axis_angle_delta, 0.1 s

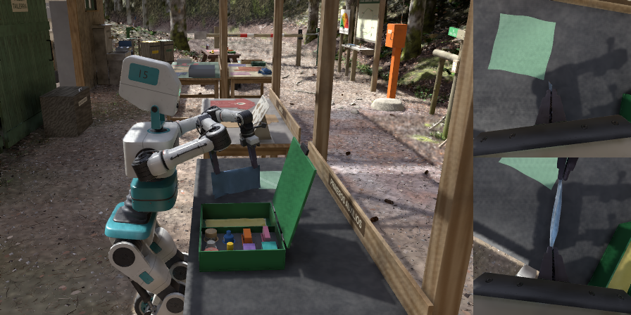R 324 100 151, 20 8 -98, 38 -92 0, 2. L 512 177 153, 20 9 -98, 38 -93 0, 2. Base. Camera 365 -1862 903, 3 94 -33, 100 -3 1

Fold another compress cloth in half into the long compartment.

right position: 0.0 0.0 0.0; rotation: -0.83 -0.03 -0.56 0.1; gripper: 0.1
left position: 0.0 0.0 0.0; rotation: -0.28 -0.83 -0.48 0.2; gripper: 0.2
base: 0.0 0.0 -6.7
